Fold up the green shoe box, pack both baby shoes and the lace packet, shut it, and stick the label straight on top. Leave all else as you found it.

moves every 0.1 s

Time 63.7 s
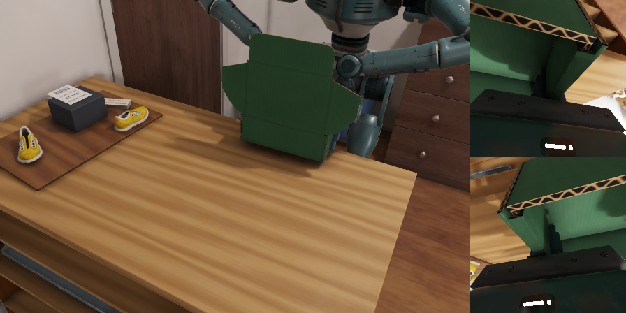C537 R515655494483591461590499457009e477575565 L565656468481590461590500456009e646585474

R500500500 B500493509
B501489517
B501484524
B501479531
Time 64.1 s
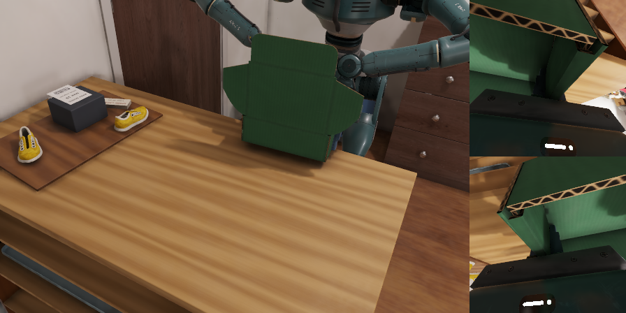C537 R515655492484591461592499461009e474575561 L567656468483590460591500459009e647585478

B501475536
B502472542
B503469547
B503466551
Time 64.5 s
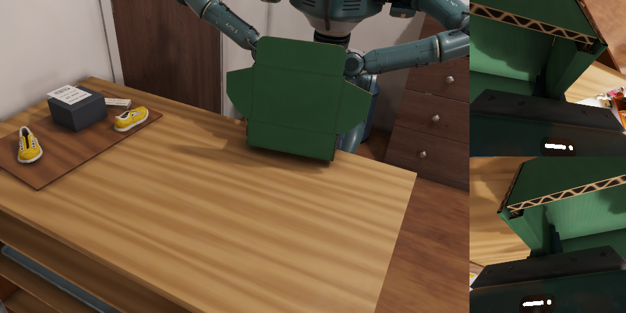C537 R517655488489591459596499472009e468575551 L571657470487590459596500470009e650585489

B503464554
B503462557
B503461558
B504461558
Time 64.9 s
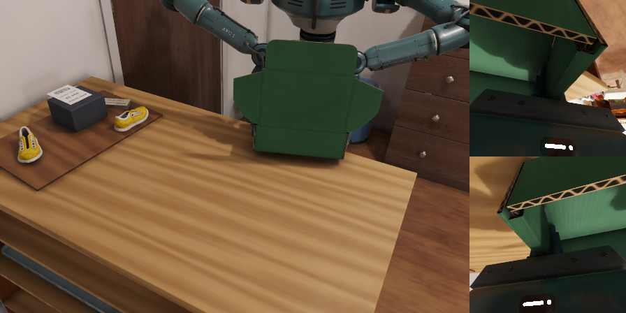C537 R520655482495591458599499487009e462575537 L576657473494590457599500486009e651585505

B504461559
B504462558
B503462556
B503465552
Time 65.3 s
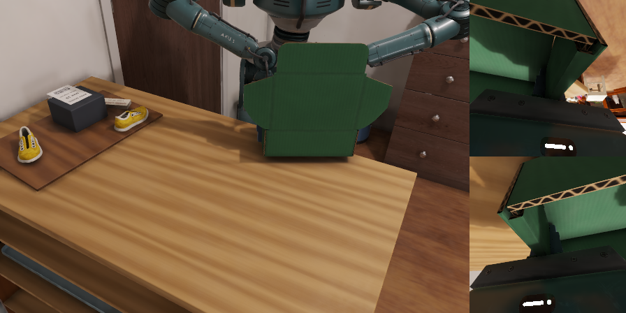C537 R524655476503591458600499504009e457575521 L581657477502590457600500503009e649585521

B502468548
B502471544
B502473539
B502478533
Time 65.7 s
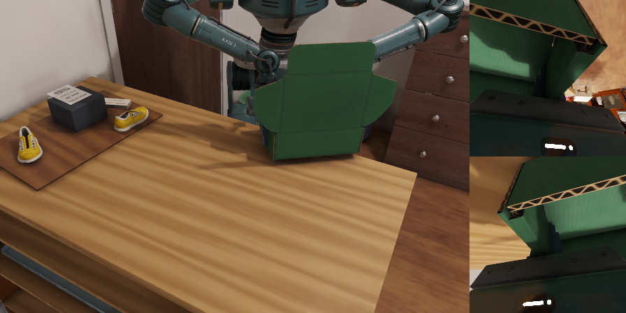C537 R528655472508591458599499517009e456575508 L584657480507590457599500516009e646585533

B501482527
B500486521
B500491514
hold
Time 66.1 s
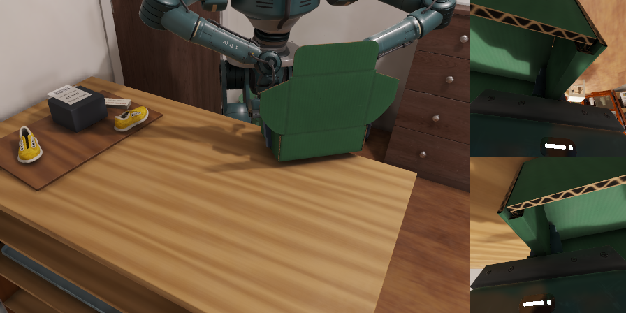C537 R530655471511591459597499523009e456575502 L585657482510590458597500522009e644585539

hold
hold
hold
hold
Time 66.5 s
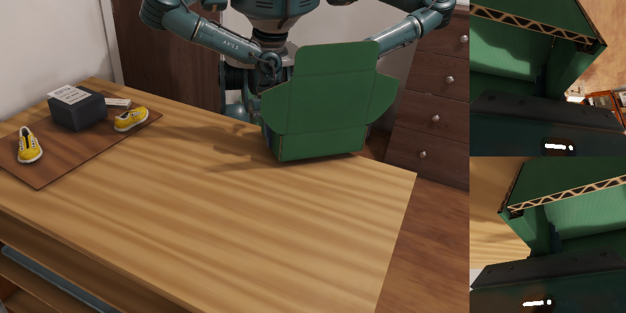C537 R530655471511591459597499523009e456575501 L586657482510590458597500522009e644585539

hold
R487500492500503500500 L488500487500503500500
R474500484500505500500 L476500474500505500500
R466501479500506500500 L469500468500506500500
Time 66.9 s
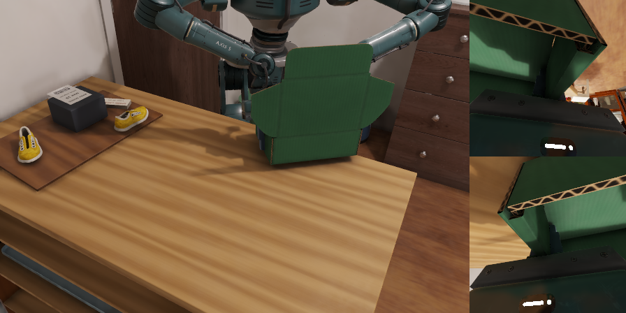C537 R525655468509591459598499520009e452575503 L581657477508590458598500519009e640585535

R466500479500507500500 L469500468500506500500
R467499480500507500500e482497508 L471500469500506500500
R468500480500507500500e483497508 L472500469500507500500
R470502481499506500500e486499507 L473502470500506500500
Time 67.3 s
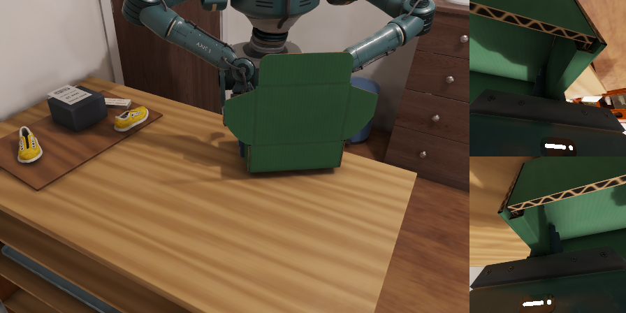C537 R510655459506591458599499510009e444574506 L567657463505591458600499509009e626586527

R475506484499506500500e490502505 L476505474500506500500
R484508490 L485508483
R494511497500501501527 L494512494500502501527
L499509499
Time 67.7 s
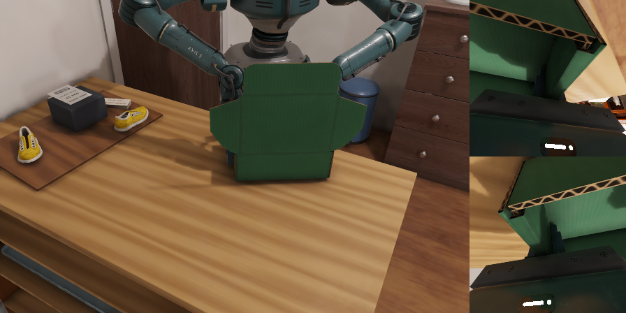C537 R504658455504591458600499507019e442575508 L561659457503591458600499505009e618589524

R501505501500500500500
L501505500499500500500
hold
R500503501
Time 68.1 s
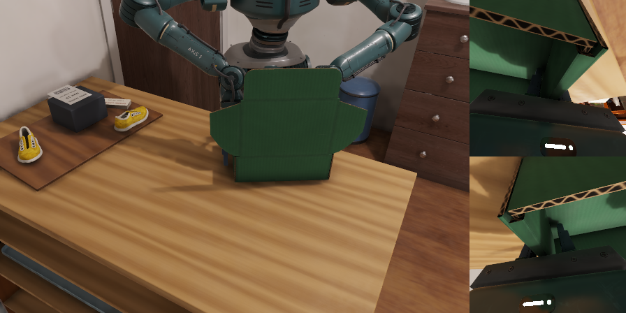C537 R505659455504591458600499506036e442576508 L561660457503591459600499505027e617589524

hold
hold
hold
hold
R499481502503501501500 L500492501501500500500
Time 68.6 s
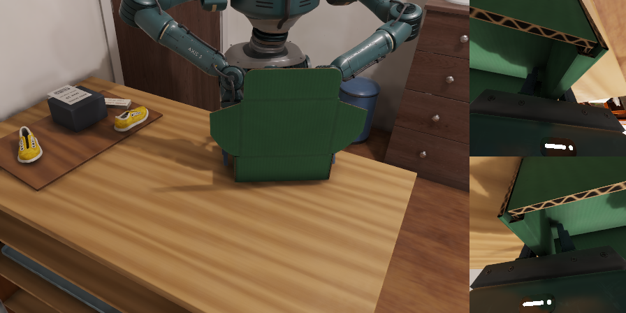C537 R504658455504591459600499506036e442576508 L561660457503591459600499505036e617589524

R497459503506501502500 L499482502503501500500
R497445509505500501500e489473508 L498473501503501501500
R493450518503499501500e483474513 L498473502503500501500
R481465526503493501500e473482521 L499474504503500501500
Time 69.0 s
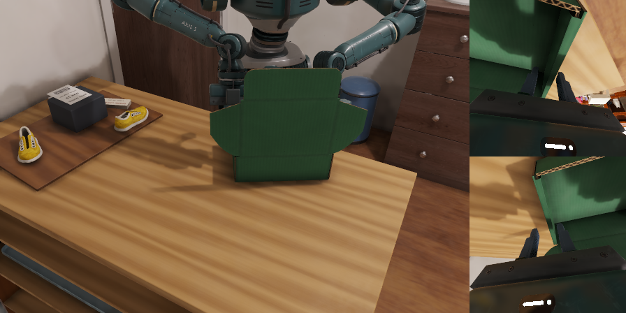C537 R502638460502593464600500507036e437566511 L560650458502593463600500505036e618584523

R468481531503487502504 L499475507
R460492534504483503500 L500475508
R457498534504481503500 L500475510500500501496
R456500534504480503500 L505478511500500503500
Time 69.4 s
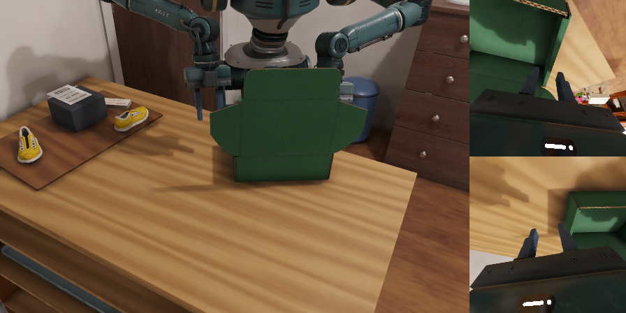C537 R485635474507595470595503531040e421566526 L561639462500593464600501505032e621579524

R456500534504481503504 L509481513501499506494
R457500534504481503500 L511485512501499508500
R456500534504481503500 L513489510501499509497
R456500533504481503500 L513492510500500509500
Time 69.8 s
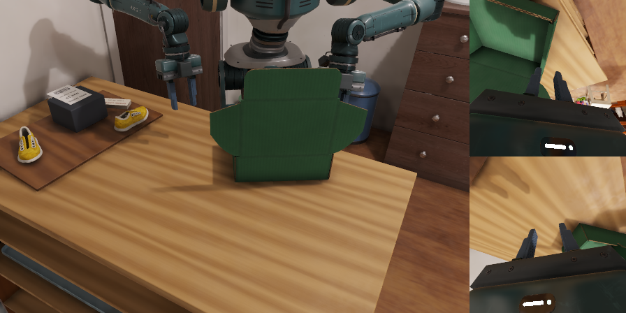C537 R469635487509596476585505553044e407573549 L565634466492593465599511506025e631577528

R456500533504481503504 L513493510500500509496
R455500533504480503500 L513493510501499509500
R455499533503480503500e496526555 L513493509501499509496
R455500534503481503500 L513493509501499510500
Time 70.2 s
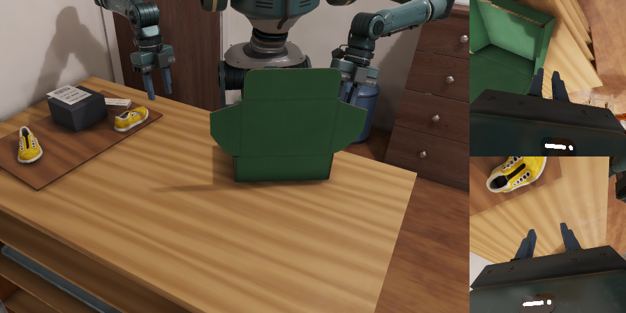C537 R449634503511598484564506577048e403583573 L571631470478591466596525507017e641578535

R456500533503481503505 L513493509500499510497
R454500533504481504500 L514493509500499509500
R453499533504481504500e508511540 L514493509501500509496
R454499533504481504500e509508536 L513492509501500509500
